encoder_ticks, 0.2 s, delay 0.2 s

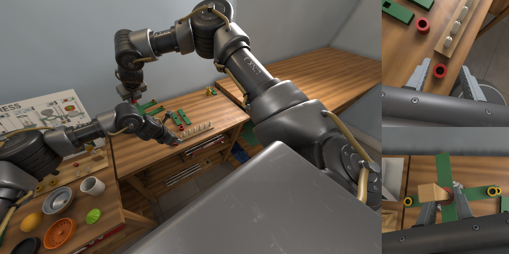R joints 109 12 -111 84 -59 -8 -28, 690 -79 208, 53 10 -84, 19 -98 0, 29. L joints 81 -4 -95 88 -52 -15 -84, 472 -181 63, 11 -54 -84, -98 -19 0, 52. Torso joints 660. Camera 115 -42 591, 54 -35 -76, -54 -84 0
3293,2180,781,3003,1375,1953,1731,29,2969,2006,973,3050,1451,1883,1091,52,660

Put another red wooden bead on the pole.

3274,2180,776,3003,1386,1936,1729,18,2969,2006,972,3050,1451,1883,1090,52,660
